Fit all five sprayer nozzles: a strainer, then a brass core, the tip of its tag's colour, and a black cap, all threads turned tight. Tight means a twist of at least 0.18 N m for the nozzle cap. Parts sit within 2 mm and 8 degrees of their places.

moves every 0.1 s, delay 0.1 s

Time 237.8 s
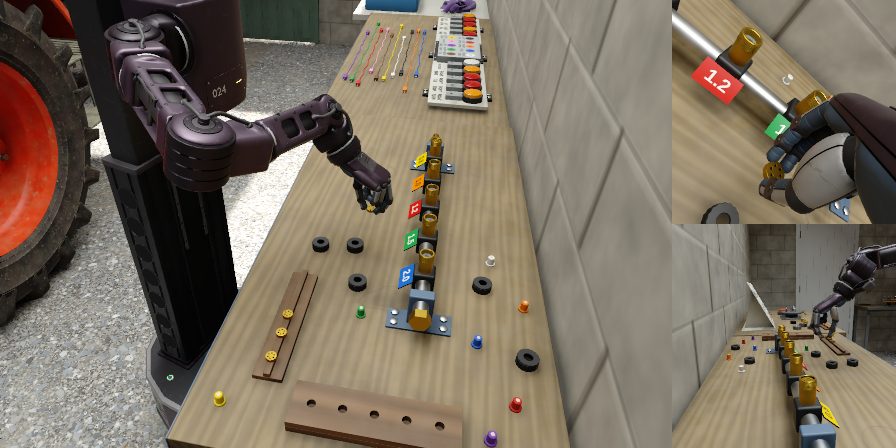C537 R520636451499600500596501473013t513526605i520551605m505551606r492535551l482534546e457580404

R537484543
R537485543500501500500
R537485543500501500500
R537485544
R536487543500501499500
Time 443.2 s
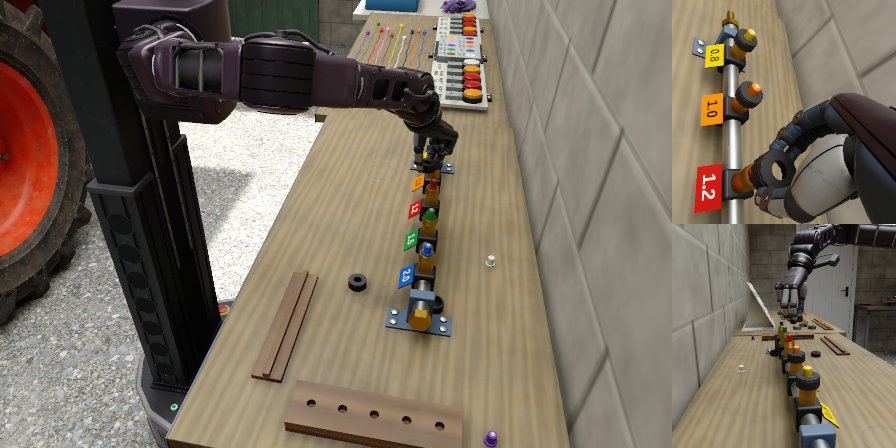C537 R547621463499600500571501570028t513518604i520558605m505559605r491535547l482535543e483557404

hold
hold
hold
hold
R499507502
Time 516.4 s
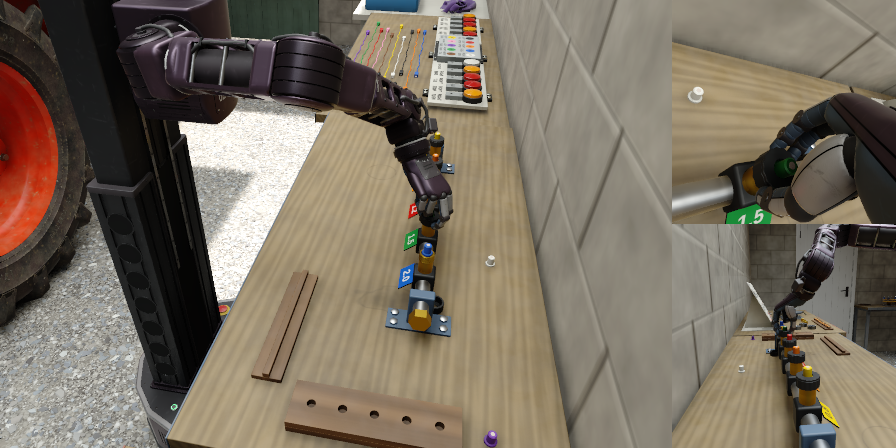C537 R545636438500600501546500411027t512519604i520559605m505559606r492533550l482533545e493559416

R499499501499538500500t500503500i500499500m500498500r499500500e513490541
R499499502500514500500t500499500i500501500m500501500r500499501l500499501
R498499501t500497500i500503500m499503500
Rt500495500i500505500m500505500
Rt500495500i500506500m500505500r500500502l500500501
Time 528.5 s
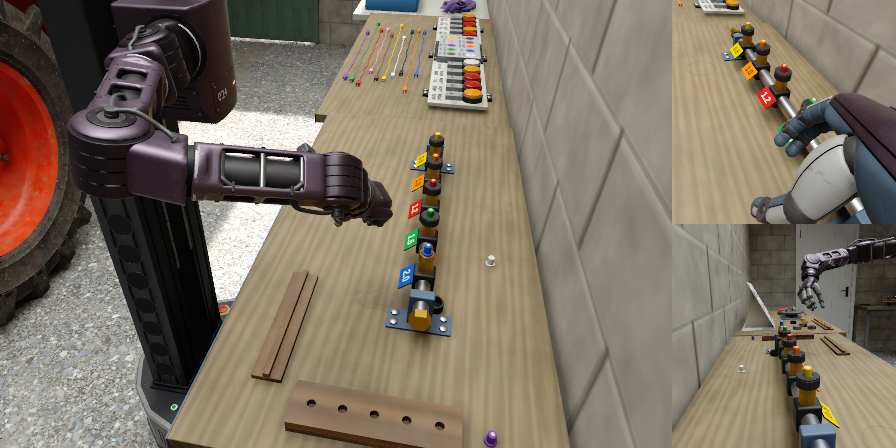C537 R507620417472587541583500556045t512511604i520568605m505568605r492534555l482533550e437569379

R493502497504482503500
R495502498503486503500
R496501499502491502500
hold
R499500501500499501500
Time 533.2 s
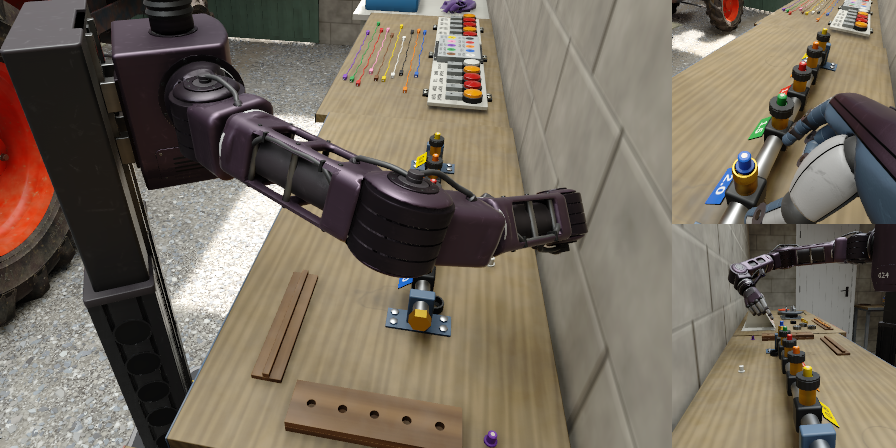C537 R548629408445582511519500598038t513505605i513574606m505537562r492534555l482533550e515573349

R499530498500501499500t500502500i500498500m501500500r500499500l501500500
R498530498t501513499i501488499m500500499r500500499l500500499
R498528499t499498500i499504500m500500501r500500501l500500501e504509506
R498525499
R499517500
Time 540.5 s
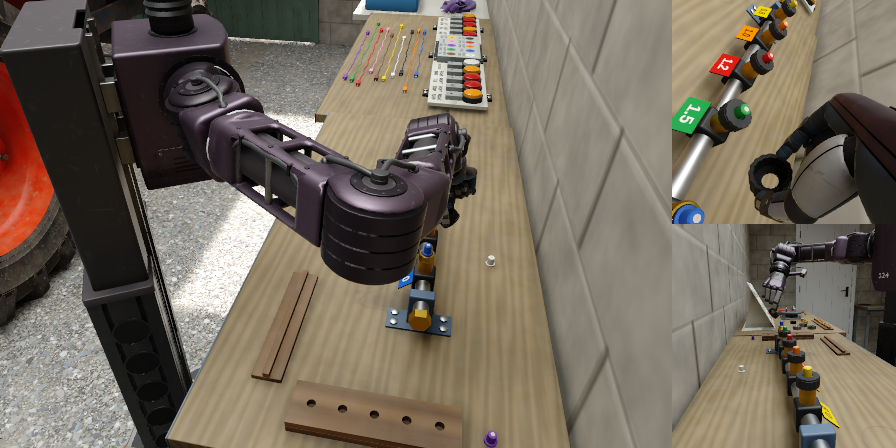C537 R547622421519598492540500592019t512516604i512557605m506537555r492535549l482535545e506568342

B486515445
B484517435
B482519429
B481520424
B481521422
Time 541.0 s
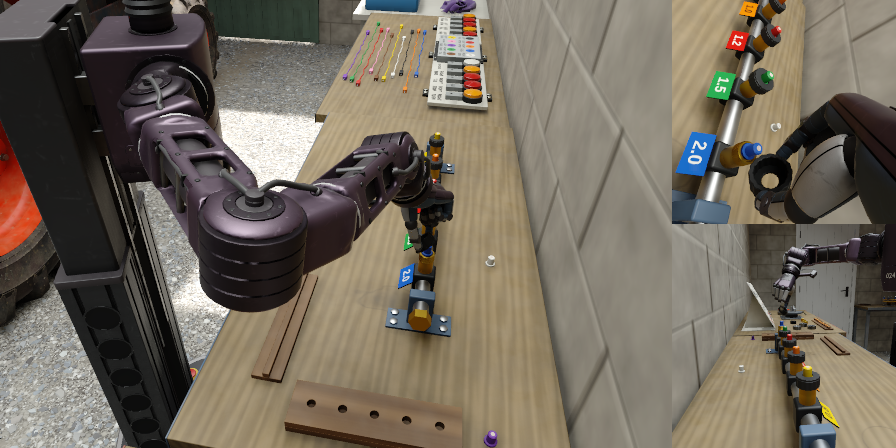C537 R533622404517598488557500582019t512516604i512557605m506537555r492535549l482535545e478568334

B482520424
B482520428
B484517437
B487514446
B490510459
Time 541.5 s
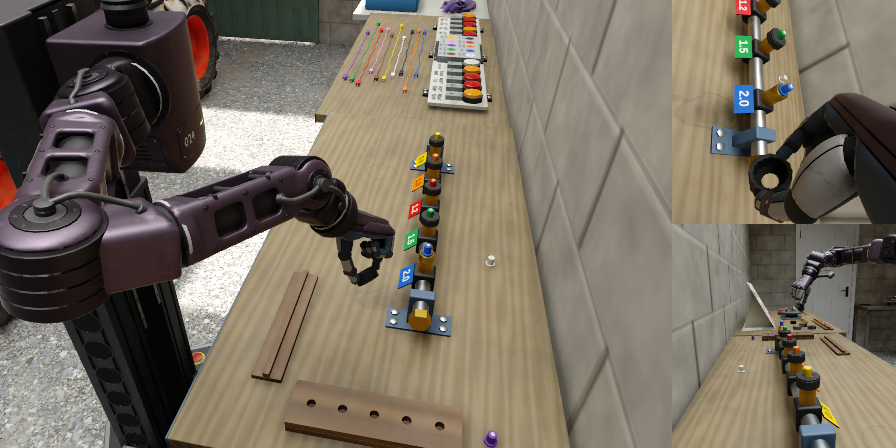C537 R509621385513598484576500565019t512516604i512557605m506537555r492535549l482535545e438569332

B493507472
hold
hold
hold
hold
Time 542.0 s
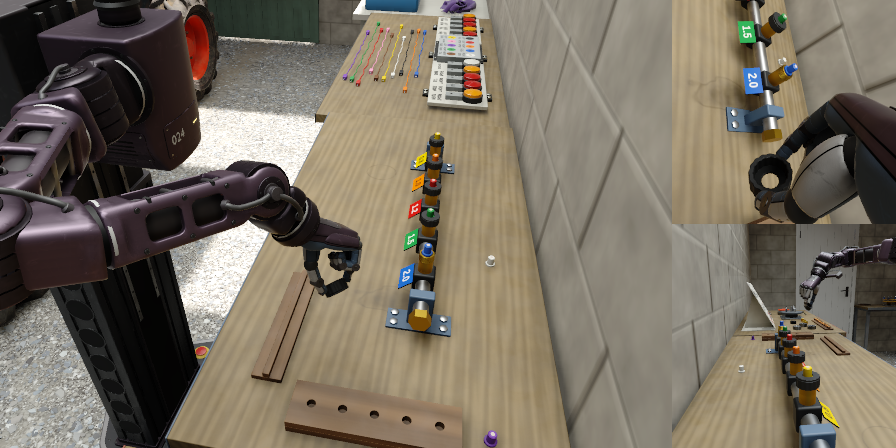C537 R501621380512598483582500558019t512516604i512557605m506537555r492535549l482535545e425569334

hold
hold
R499509503496500497500
R500520504492500494500
R499528506488500491500
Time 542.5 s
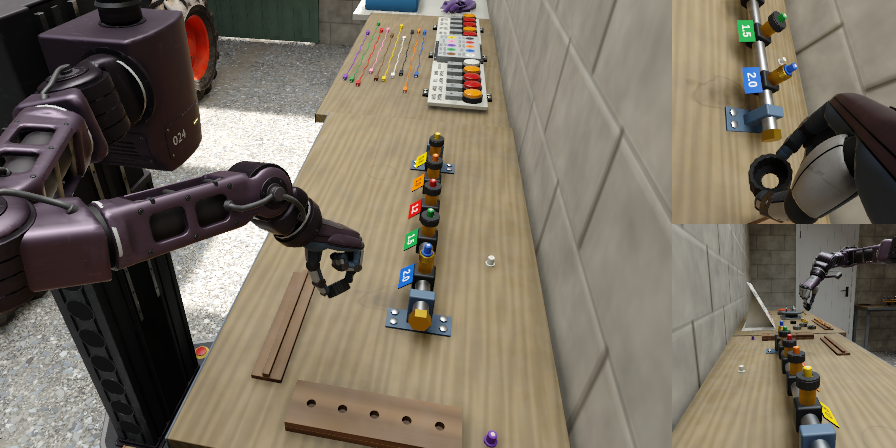C537 R501623380513597482582500558019t512516604i512557605m506537555r492535549l482535545e425569334

R499530507485499489500
R498531508484499488500
R499531508483499488500
R500531508483500488500i501494499l501499501
R500532508483500487500m500500501
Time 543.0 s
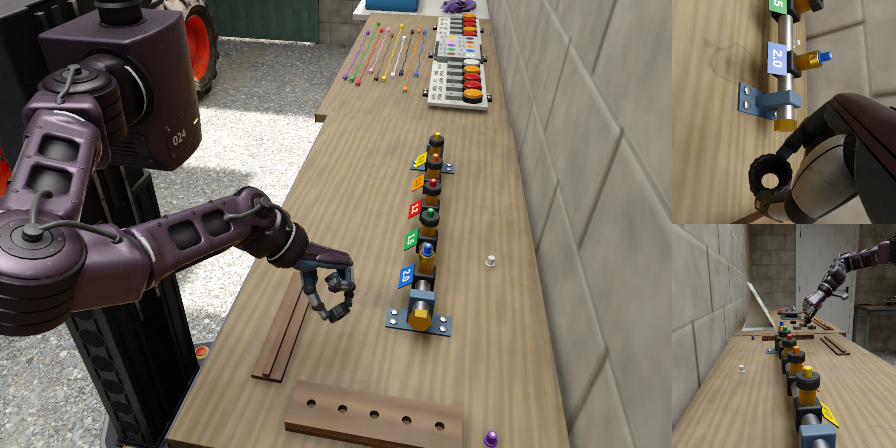C537 R501637382529587459581501559019t512516604i512557605m506537555r492535549l482535545e432577335

R500532507484499487500e521532513
R499531506484499487500e519531513
R499528504486499489500
R499523503489499491500
R500517502e499520507
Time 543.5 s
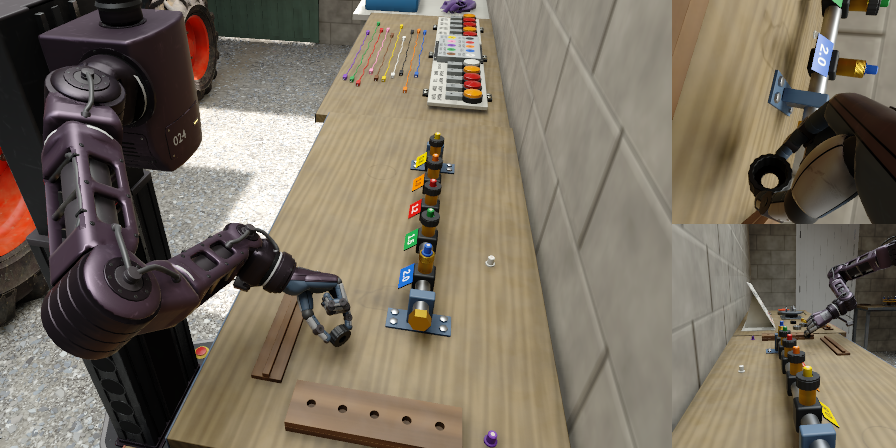C537 R501652384545565439581500559019t512516604i513557605m506537556r492535550l482534545e443592341

R500511502497500498500e495514503
R500506501e494509501
R500503501e496505500
R500502500
hold
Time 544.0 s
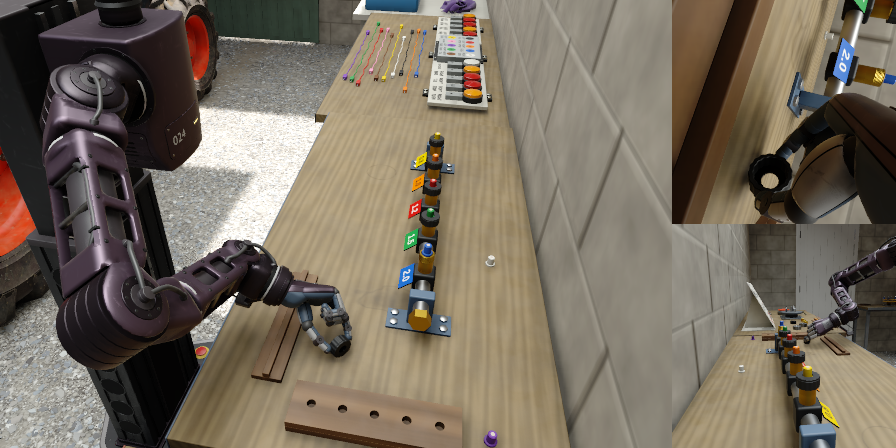C537 R501658385548559435581500559019t512516604i513557605m506537556r492535550l482534545e442599343

hold
hold
Rt500503500i500497499
Rt501500500i500499500
Rt500498500i500502500
Rt500496500i500504500
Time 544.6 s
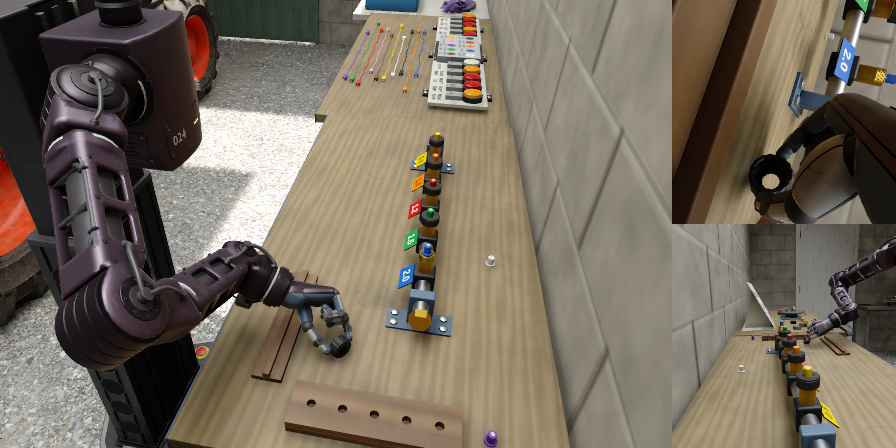C537 R501658384548559435580500559020t511515604i512558605m506537556r492535550l482534545e441599343

Rt500490500i500514500m500500502r500500501l500500501
Rt501491500i500512500m500500504r500499503l500499503
Rt501496500i500508500m500500504r500499504
Rm500500504r500499504l500499503
R500499501502500502500t501502500r500500502
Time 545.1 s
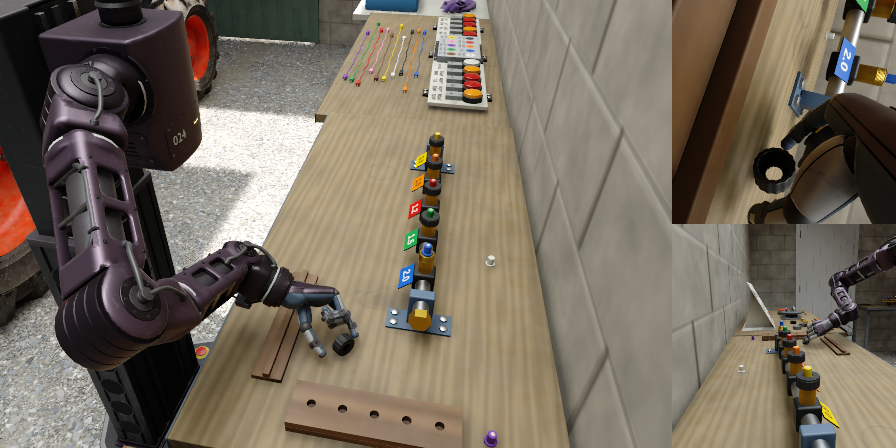C537 R501658384548559435581500559035t512507604i512571606m506537560r492534553l482533548e441599343

R500498500506500504500r500500502
R501497499510500507500l500500501
R501496498514500510500
R502495498516500512500
R502496497516500513500
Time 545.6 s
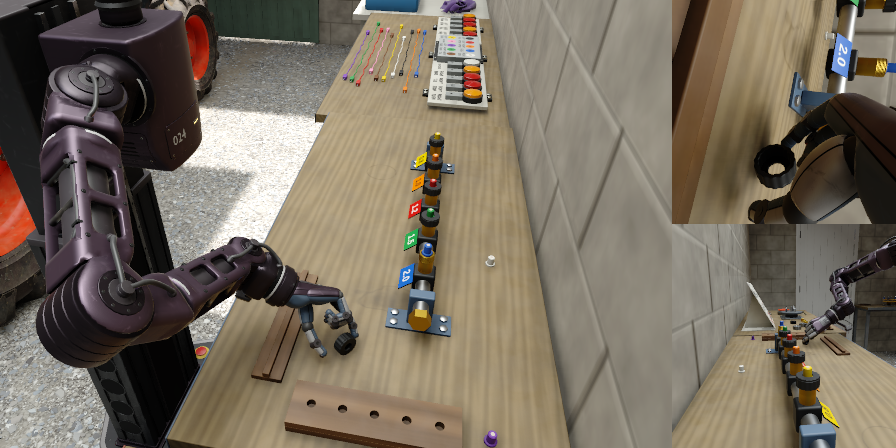C537 R502657384541573445581500559033t513508604i512571606m506537562r492534555l482532550e439595341

R502497497516500513500
R502497497516500513500
R502497497516500512500
R502498497517500512500
R502499498517500513500
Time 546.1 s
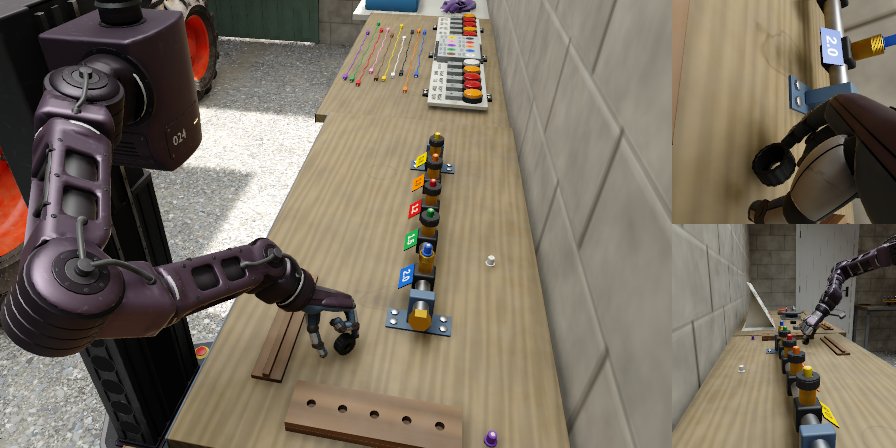C537 R502657383523592469580500559033t513508604i512571606m506537562r492534555l482532550e435586337

R502499498517500513500
R502499499516500513500e509480500
R501499499516500513500
R502500498516500513500e512483502
R502500497516501512500e506498502
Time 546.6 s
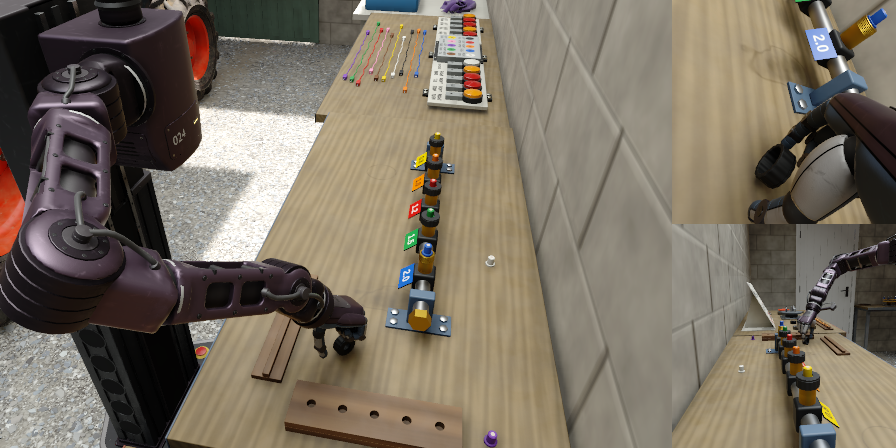C537 R502657382502600497580500560033t513508604i512571606m506537562r492534555l482532550e438577336

R502501498515501512500
R501500499516500512500
R501501501516500512500
R501501500517500512500
R501502500517500513500
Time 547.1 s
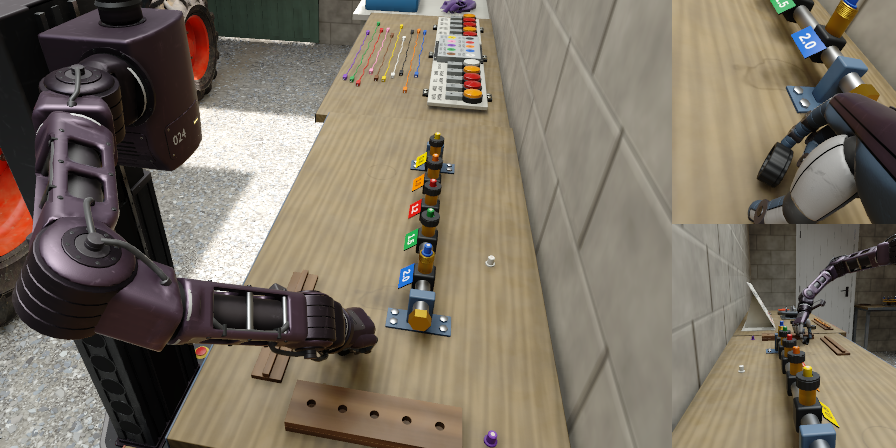C537 R503657382482596523581500559033t513508604i512571606m506537562r492534555l482532550e440580337

R501502500517500513500
R501502500517500512500
R501502499517500512500
R501502499515500511500e510522510
R501502500513500510500
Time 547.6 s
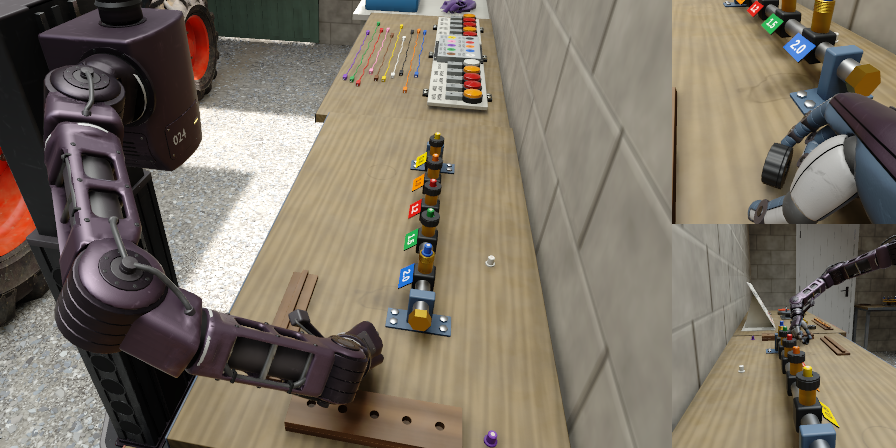C537 R503658382464579550581500559033t513508604i512571606m506537562r492534555l482532550e444589341

R500502500509500508500e506519509
R500501501505500504500
hold
hold
hold
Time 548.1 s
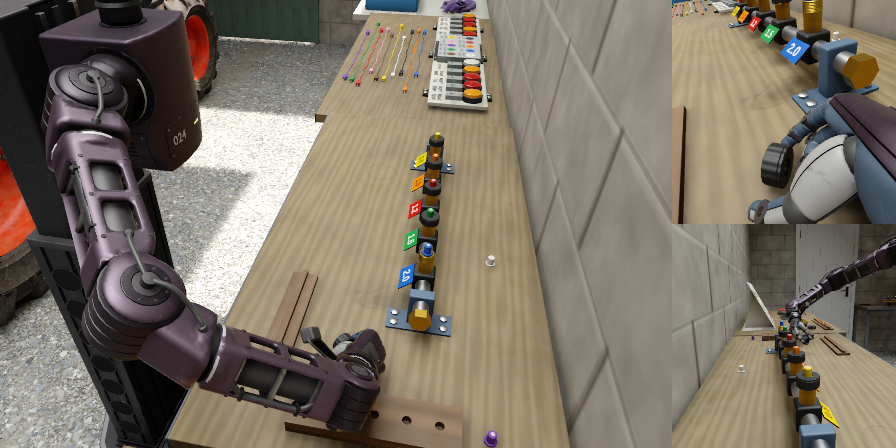C537 R503658382457569558581500559033t513508604i512571606m506537562r492534555l482532550e447596344

R510500495t500502500i500499500
R519500490499500500500t500506500i500495500m500500499r500500499l501501499e517508512
R517499492t500505500i500496500m500500501r499500500l501500500e515508511
R507499497t500505500i500496500r500500501
R500499500t500504500i500495500m500500501r500500501l500500501
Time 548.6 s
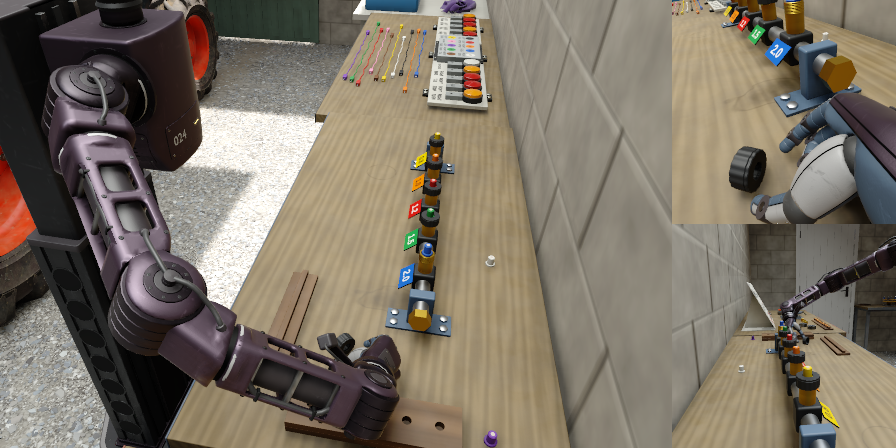C537 R509658379457569558580500559027t513513604i512567606m506537562r491534555l482533550e452599348

Rt500504500i500495500
Rt500504500i500494500
Rt500504500i500494500
Rt500504500i500494500
Rt500504500i500494500
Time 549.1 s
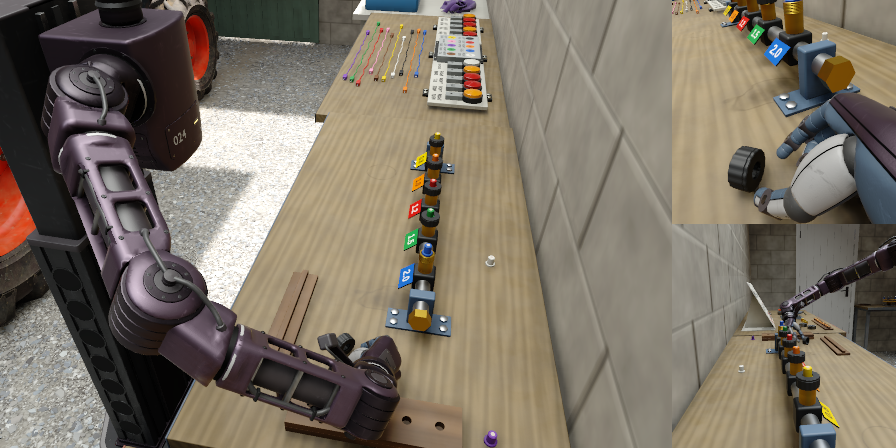C537 R508658379457570558580500559017t513518604i513559606m506537563r492534556l482533550e452599348

Rt499504500i500494500
Rt500504500i501494500
Rt500504500i501493500
Rt500504500i501493500
Rt500504500i501493500
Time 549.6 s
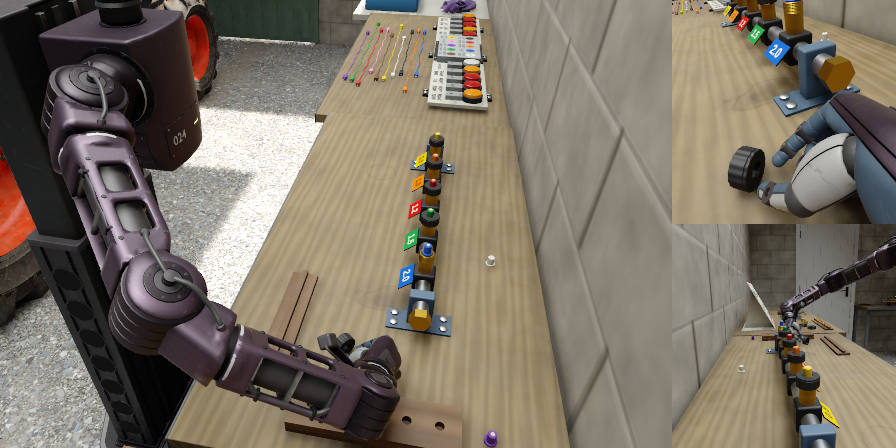C537 R508658378457570558581500559007t513524604i513550606m506537563r492534556l482533550e452599348

Rt500505500i501493499
Rt500505500
Rt500505500i500497499
Rt500505500
Rt500505500
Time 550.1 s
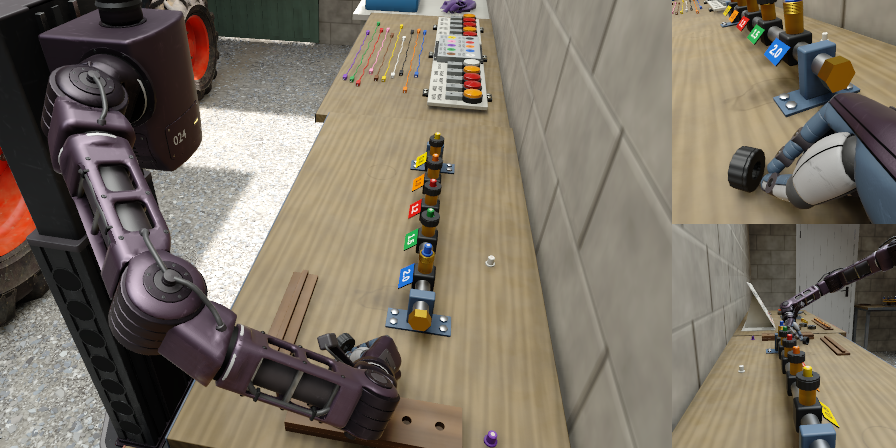C537 R508658378457570558581500559000t513530605i514542605m506537563r492534556l482533550e452599348

Rt500505500
Rt500503499
Rt500506498i501494498m500500499r500500499l500500499
Ri501494498m500500497r500500497l500500498
hold
Rt500502499i500498499
Rt500492500i499509501m500500501r500500501
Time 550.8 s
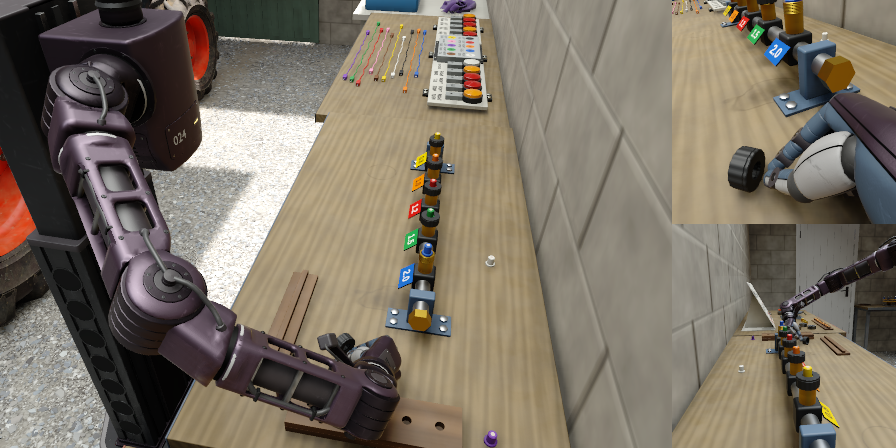C537 R508658378457570558581500559000t512534604i514542605m506537560r492534554l482533549e452599348

Rt500480500i498521501m500500502l500500501
Rt500477500i498524500r500500502
Ri499519499
Ri500510499
hold
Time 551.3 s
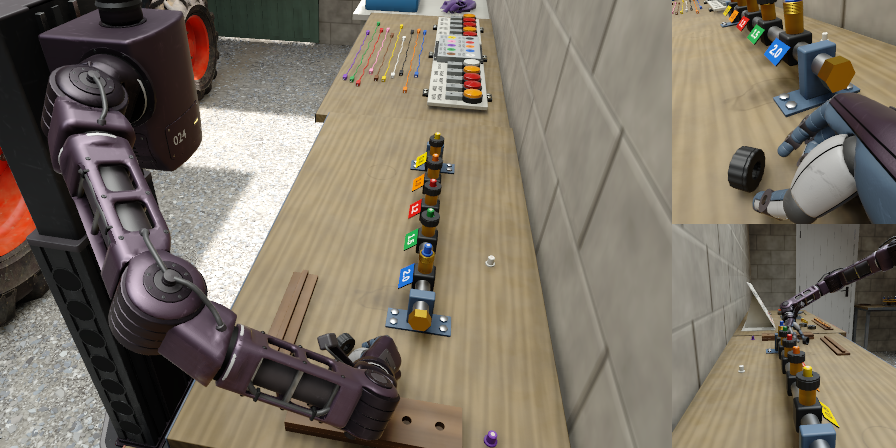C537 R508658378457570558581500559026t512513605i512565606m506537562r492534555l482533549e452599348

hold
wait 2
R498500502
R496500505500499500500
R493500508
R492499510
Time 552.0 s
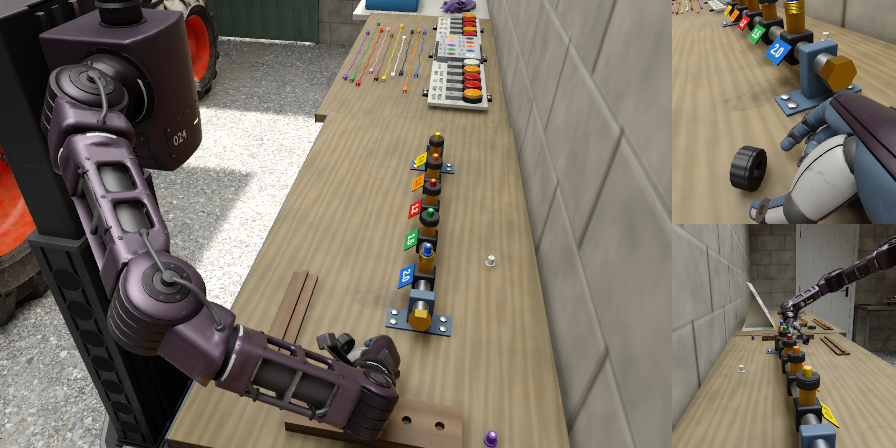C537 R508658379457570558580500560031t512509604i512569605m506537562r492534555l482533549e451599347

R492499509
R494499507
R496500504
hold
hold
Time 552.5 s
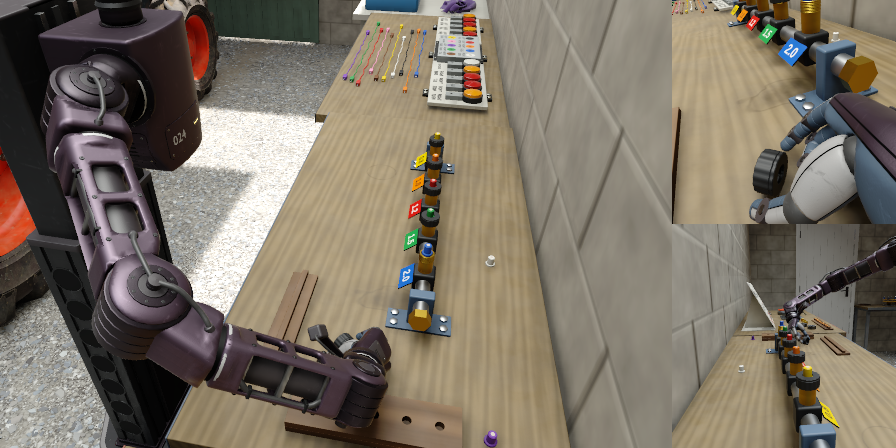C537 R505658382457570557580500560031t512509604i512569605m506537562r492534555l482533549e448598346

hold
Rt500506500i500495500
hold
Rt500506500i500495500
Rt500504500i500495500
Rt500504500i500495500
Rt500504500i500495500
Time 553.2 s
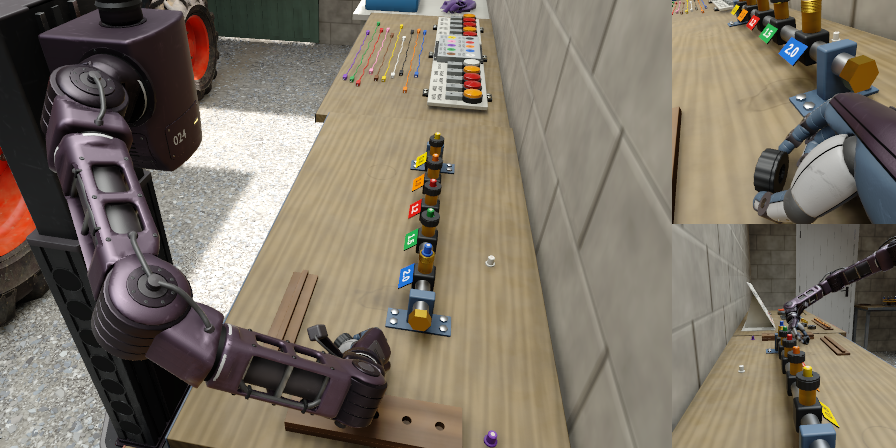C537 R505658382457569557580500560022t512516604i512563605m506537562r492534555l482533549e448598346

Rt500504500i500495500
Rt500502500i500497500
Rt501507499i501493499m500500499r500500499l501500499
Rt501511497i502489497m500500497r500500497l501500498
Ri502488497
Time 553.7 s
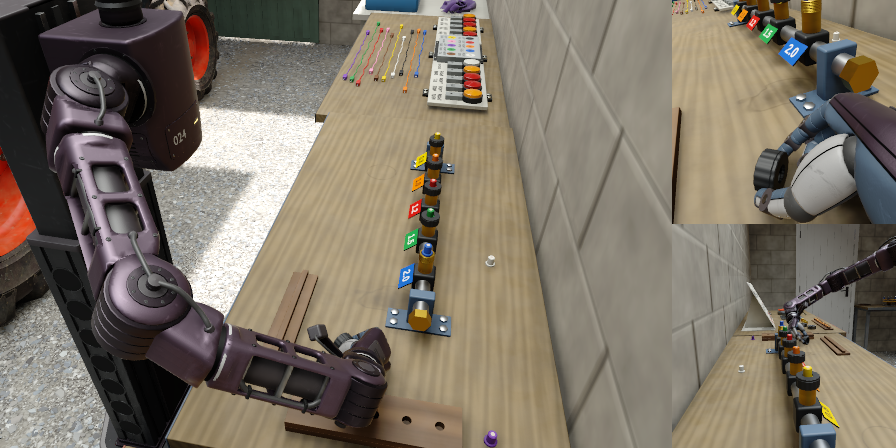C537 R505658382457569557580500560018t513518605i512560606m506537561r492534555l482533549e448598346

Rt501513497i502487497m500500497l501500498
Rm500500497r500500498l500500498
Rr500500498
Rm500500497r500500498l500500498
hold
R500497501i501487497m500500498r500500498l500501498
R500495501
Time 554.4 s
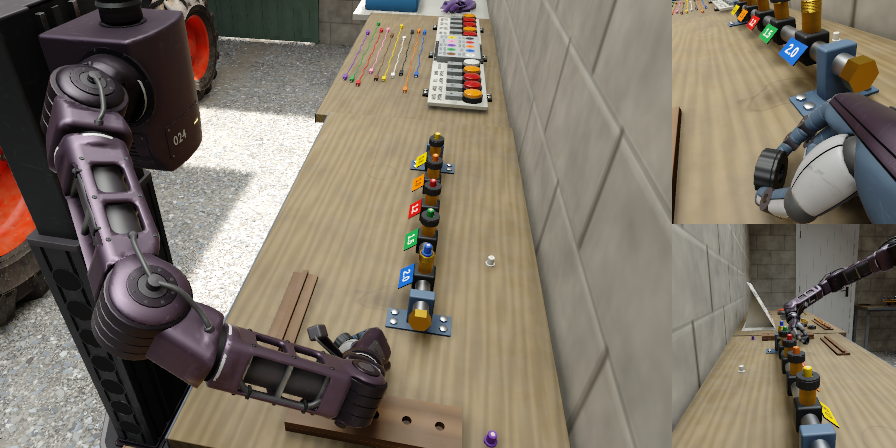C537 R505658382457569557580500560017t513519604i513559605m506537555r492534550l482533545e448598346

R499494502497500497500m500501498r500501498
R498495502493500495500
R498494503489500492500
R498494503486500489500
R498494503484500487500r499501499l500501499
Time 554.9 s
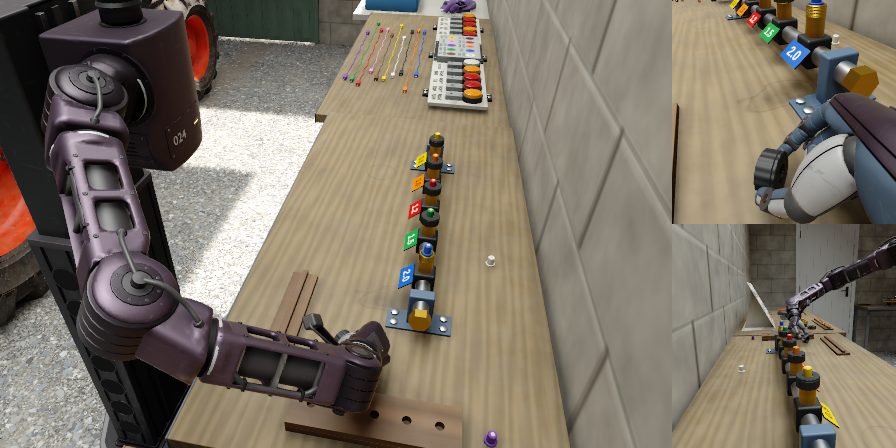C537 R505657383461576551580500560017t513518604i513559605m506538553r492534548l482534544e445595343

R498495503484500487500
R498496503484500488500
R498496503484500488500
R497497503484500488500
R497498504484499487500e494484495
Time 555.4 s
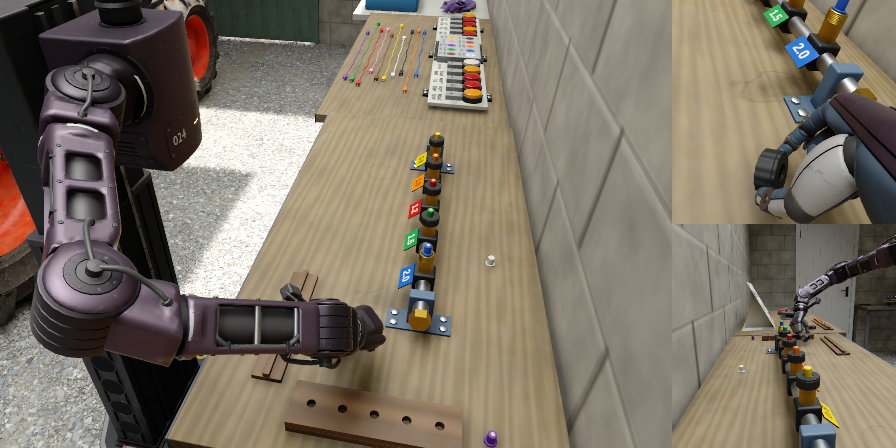C537 R505655383479594527580500560017t513518604i513559605m506538553r491535547l482535543e439587338

R497498503484499487500e495486496
R498498504484500487500
R498500504484500488500
R498501504483500488500
R498502503483500487500
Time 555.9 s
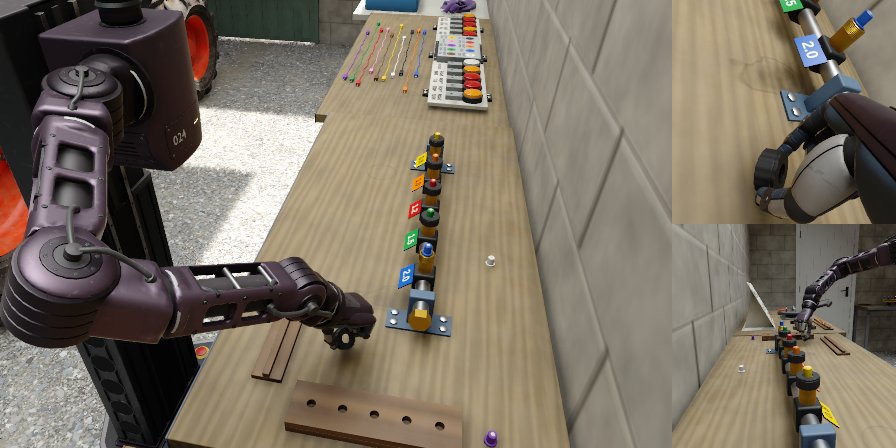C537 R504655383500600500580500560017t513518604i513559605m506538553r491535547l482535543e436582336

R498502503483500487500
R498503503484500487500
R499503503484500487500
R499503503484500487500
R499504503483500487500
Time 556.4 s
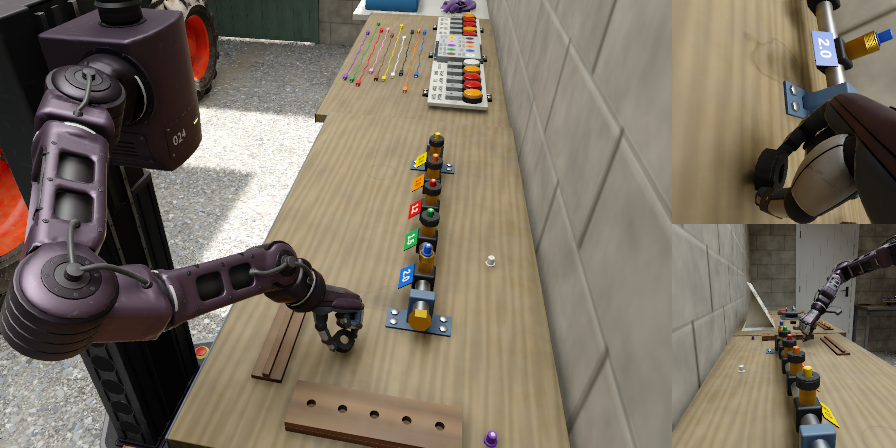C537 R504656384521594472580500560017t513518604i513559605m506538553r491535547l482535543e434588337

R498505503483500487500
R498506504484500487500
R499506503486500489500
R499505503489499491500
R499505501
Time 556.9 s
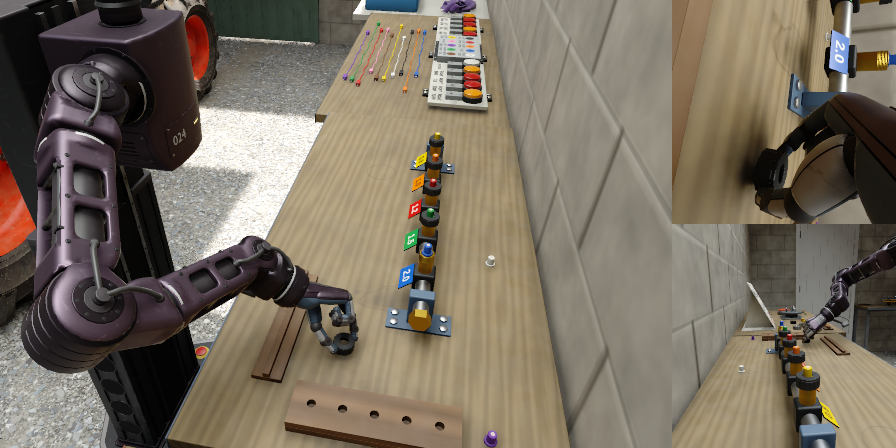C537 R504658384538577449580500560017t513518604i513559605m506538553r491535547l482535543e435597340

R499505501497500498500
R500504501
R500503501t501509499i501490498r500501499
Rt500503500i500497500r500501500
Rt500499500i500501500r500499500
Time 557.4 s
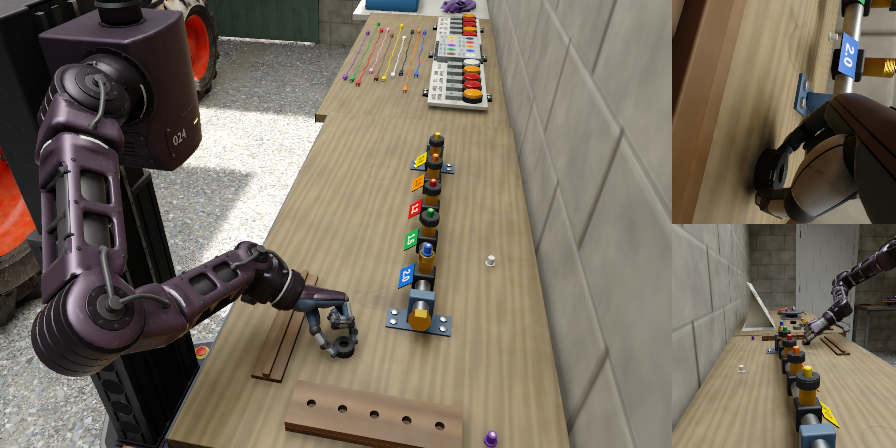C537 R504660384542572444580500560018t513518604i513559605m506538553r491535547l482535543e436600341

Rt500497500i500503500r500499500
Rt500495500i500505500
Rt500492500i500509500m500499504r500500503l500499503
Rt500494500i500507500m500499506r500499503
Rt500497500i500504500m500499506r500499506l501498505
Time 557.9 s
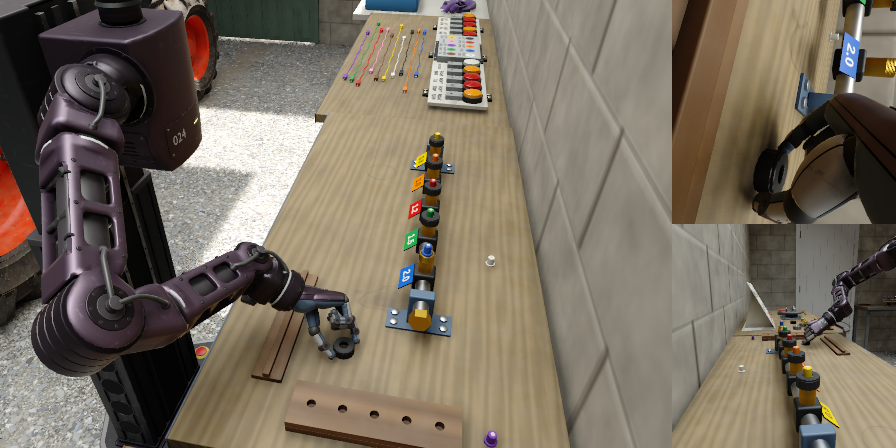C537 R503660384542572444580500560026t512513605i513565606m506537554r491535548l482535543e436600341

Rm500500505l500500503
Rm500500504
Rr500500502l500500501
R500498501r500500502l501499502
R499495502501500501500
